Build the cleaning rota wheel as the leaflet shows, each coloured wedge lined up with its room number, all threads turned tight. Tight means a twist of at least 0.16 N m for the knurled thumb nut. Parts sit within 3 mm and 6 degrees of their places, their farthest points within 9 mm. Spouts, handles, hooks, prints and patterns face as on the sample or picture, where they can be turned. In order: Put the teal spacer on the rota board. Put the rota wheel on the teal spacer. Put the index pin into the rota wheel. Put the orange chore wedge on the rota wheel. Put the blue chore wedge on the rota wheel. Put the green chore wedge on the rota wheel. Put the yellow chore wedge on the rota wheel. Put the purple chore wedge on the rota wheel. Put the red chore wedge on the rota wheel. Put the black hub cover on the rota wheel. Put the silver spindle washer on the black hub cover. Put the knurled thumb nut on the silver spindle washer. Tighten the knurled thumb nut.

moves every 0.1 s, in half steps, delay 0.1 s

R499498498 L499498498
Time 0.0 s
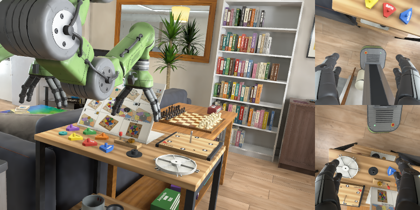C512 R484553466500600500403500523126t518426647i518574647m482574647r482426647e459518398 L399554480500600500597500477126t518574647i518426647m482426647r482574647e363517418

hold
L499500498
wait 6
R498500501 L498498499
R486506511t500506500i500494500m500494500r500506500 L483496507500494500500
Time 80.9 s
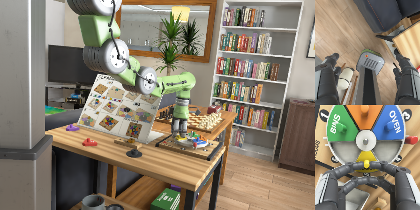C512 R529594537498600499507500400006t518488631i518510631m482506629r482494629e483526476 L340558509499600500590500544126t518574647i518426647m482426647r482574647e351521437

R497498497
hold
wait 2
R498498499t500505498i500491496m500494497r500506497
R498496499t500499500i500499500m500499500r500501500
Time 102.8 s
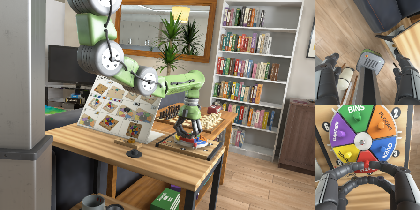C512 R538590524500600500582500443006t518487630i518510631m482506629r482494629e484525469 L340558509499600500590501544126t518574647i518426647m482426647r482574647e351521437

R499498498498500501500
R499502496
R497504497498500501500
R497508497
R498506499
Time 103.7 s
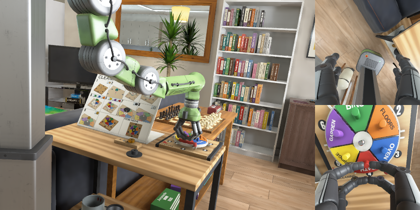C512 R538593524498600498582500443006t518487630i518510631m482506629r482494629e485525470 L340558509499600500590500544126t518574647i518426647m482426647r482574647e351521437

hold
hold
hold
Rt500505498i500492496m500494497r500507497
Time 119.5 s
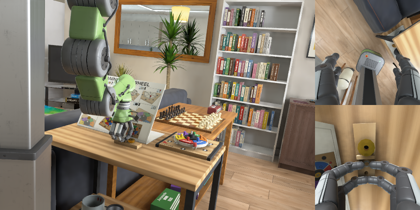C512 R466602530501600500454500411009t518487630i518512630m482506629r482494629e454543454 L340558509500600500590500544126t518574647i518426647m482426647r482574647e351521437

hold
R501482498
R505464497499502502500
R520448498
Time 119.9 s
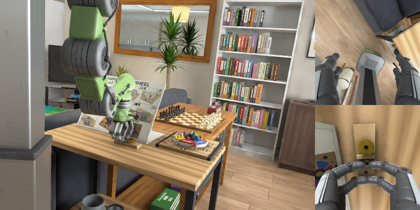C512 R466600530500600500454500411009t518487631i518512631m482506629r482494629e454542454 L340558509499600500590500544126t518574647i518426647m482426647r482574647e351521437

R535444494500504500500
R561450493500506500500
R581462493500510500500
R605474492500514500500
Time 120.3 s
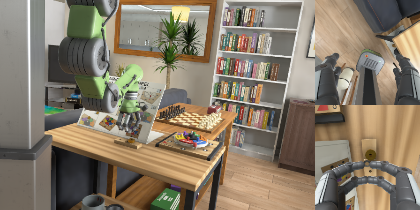C512 R475589529500600500451500413009t518487631i518512631m482506629r482494629e456540455 L340558509500600500590500544126t518574647i518426647m482426647r482574647e351521437

R619484492500516500500
R628490493498518499500
R627494495499518498500
R629494501501518498500
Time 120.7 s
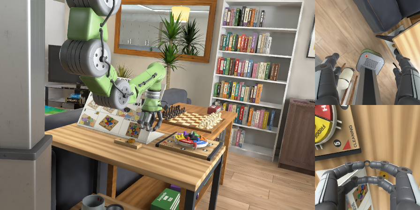C512 R500586528499600500441499419009t518487631i518512631m482506629r482494629e463537460 L340558509500600500590500544126t518574647i518426647m482426647r482574647e351521437

R627494509501516498500
R617492521501516498500
R603492533501514498500
R590494546501514498500
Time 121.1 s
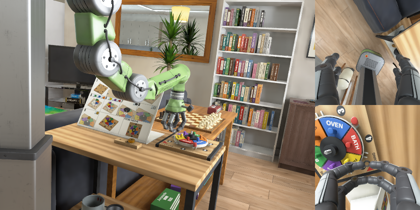C512 R525586531499600500432499427009t518487631i518512631m482506629r482494629e476532469 L340558509500600500590500544126t518574647i518426647m482426647r482574647e351521437

R578494553501510498500
R559496545501506496500
R540498533
R518500516
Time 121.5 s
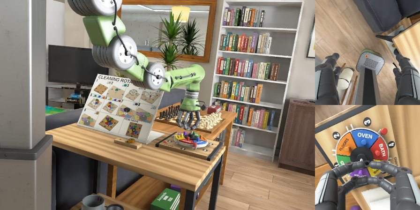C512 R540585540499600499427499431009t518487631i518512631m482506629r482494629e490521481 L340558509499600500590500544126t518574647i518426647m482426647r482574647e351521437

R503498505502500499500
R496498499
hold
hold
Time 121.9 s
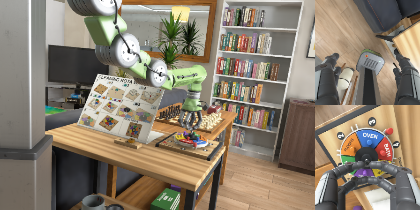C512 R542585541500600500427500431009t518487631i518512631m482506629r482494629e492519483 L340558509499600500590500544126t518574647i518426647m482426647r482574647e351521437

R498504501
R496506501i500490494
R496508499
R496508499
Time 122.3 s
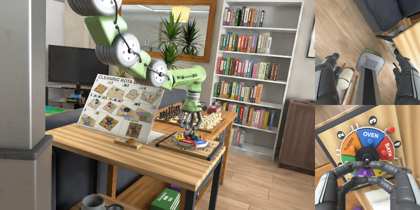C512 R542586542500600500427500431009t518487631i518512631m482506629r482494629e492519483 L340558509499600500590501544126t518574647i518426647m482426647r482574647e351521437

R499512498
R499516498
R498512499
R498508499500500500500
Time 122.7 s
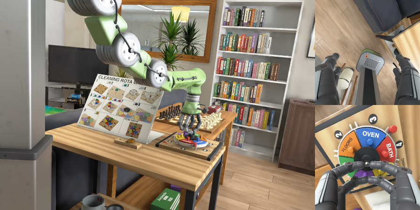C512 R542589542500600500427500431009t518487631i518512631m482506629r482494629e492520483 L340558509499600500590500544126t518574647i518426647m482426647r482574647e351521437

hold
R499500498
hold
hold
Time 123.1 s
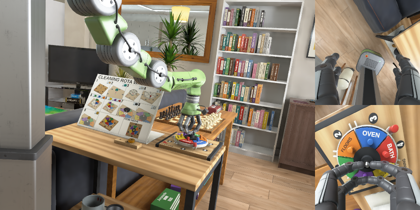C512 R542590542500600500427500431009t518487631i518512631m482506629r482494629e492520483 L340558509499600500590500544126t518574647i518426647m482426647r482574647e351521437

R499498498t500503498i500495497m500497498r500503498
Rt500499500i500499500m500499500r500501500
R499496498i500501500m500501500r500499500
Rt500498500i500502500m500502500r500498500
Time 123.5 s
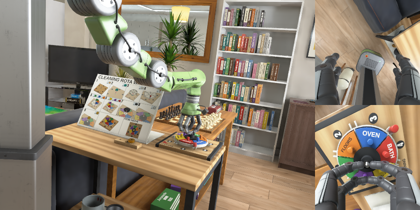C512 R542590542500600500427500431009t518487631i518512631m482506630r482493630e492520483 L340558509499600500590501544126t518574647i518426647m482426647r482574647e351521437

R498494499t500497500i500503500m500502500r500498500
R496492499t500494500i500506500m500509500r500491500
R497480497t500490502i500511500m500515501r500486501
R491472495t500487500i500515500m500519501r500481501
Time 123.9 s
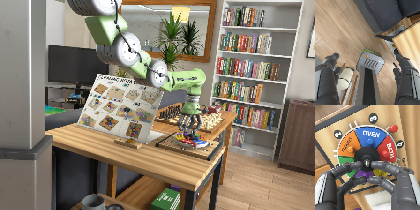C512 R542589542500600500427500432018t518482631i518516631m482511630r482488630e492520483 L340558509499600500590501544126t518574647i518426647m482426647r482574647e351521437

R472474487t500488500i500514500m500517501r500483501
R447484476500496500500t500493499i500509500m500511500r500489500
R421492464500488500500
R403494456500478500500
